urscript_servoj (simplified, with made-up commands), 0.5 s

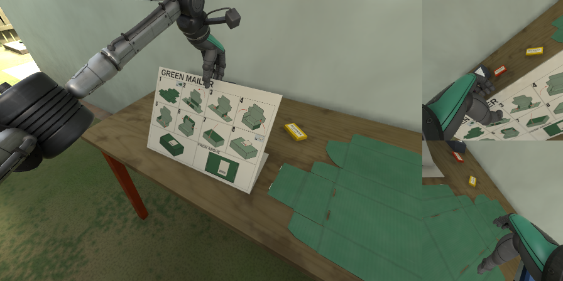R joints 38 125 -49 124 101 -27 12, 391 -453 966, 0 0 -100, 100 0 0, 96, tips 15 -12 123, 21 106 124, 4 106 125, -13 107 122, -28 104 102. L joints 91 17 -58 57 61 -80 11, 683 87 1046, -8 4 -100, -93 37 9, 49, tips 15 -15 124, 21 -79 126, 4 -79 125, -12 -80 122, -27 -82 109. Torso joints 241. Base. Head 8 35. Camera 143 12 1299, 73 11 -67, 14 -99 -2
right: servoj([0.6680, 2.1857, -0.8627, 2.1679, 1.7673, -0.4742, 0.2137])
right: rq_move(0)
right: set_thumb([0.015, -0.012, 0.123])
right: set_index([0.021, 0.106, 0.124])
right: set_middle([0.004, 0.106, 0.125])
right: set_ring([-0.013, 0.107, 0.122])
right: set_little([-0.028, 0.104, 0.102])
left: servoj([1.5915, 0.2963, -1.0203, 0.9905, 1.0593, -1.3878, 0.2000])
left: rq_move(124)
left: set_thumb([0.015, -0.015, 0.124])
left: set_index([0.021, -0.079, 0.126])
left: set_middle([0.004, -0.079, 0.125])
left: set_ring([-0.012, -0.080, 0.122])
left: set_little([-0.027, -0.082, 0.109])
set_torso([0.241])
set_base([0.000, 0.000, 0.0000])
set_head([0.1400, 0.6124])

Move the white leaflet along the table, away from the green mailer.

right: servoj([0.6668, 2.1857, -0.8618, 2.1681, 1.7658, -0.4740, 0.2153])
left: servoj([1.5354, 0.3287, -1.0260, 1.0523, 1.0441, -1.3613, 0.2227])
left: set_thumb([0.015, -0.014, 0.124])
